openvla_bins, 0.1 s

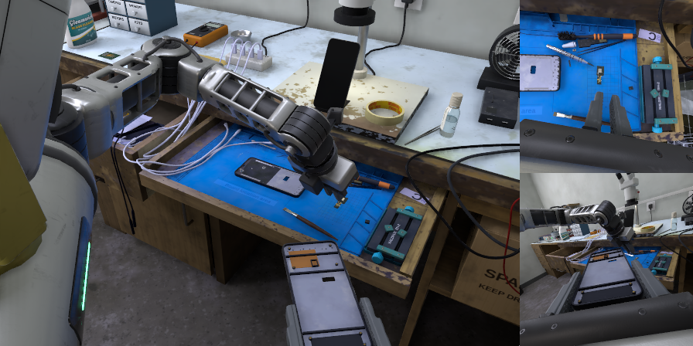R 80 163 495, -11 -58 81, 99 -7 8, 75. L 142 35 820, 36 47 81, 72 41 -56, 12. Camera 604, -1 -80 -61

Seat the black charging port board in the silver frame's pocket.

128 128 128 128 128 128 152 129 128 134 129 120 123 28
